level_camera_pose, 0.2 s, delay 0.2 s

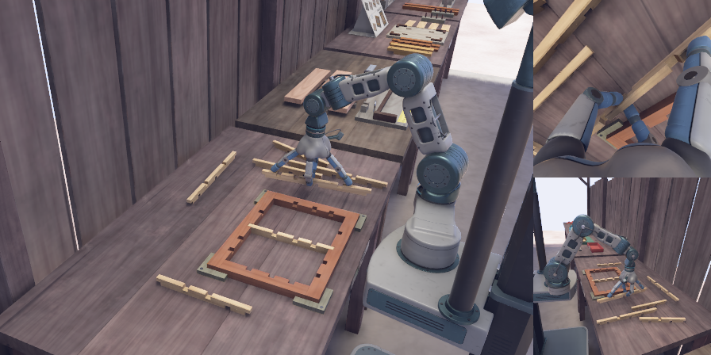R 175 820 1414, 0 100 0, -28 0 -96, 8, tips 0 -11 157, 121 0 140, 0 15 157, -122 0 140. Base. Camera 876, 2 50 86, 100 -4 0
R544705603500600500472500404008t500500500i500500500m500500500r500500500 B500500500

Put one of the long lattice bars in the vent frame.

R542698582500600500512500401000t500519488i493500505m500471480r507500505
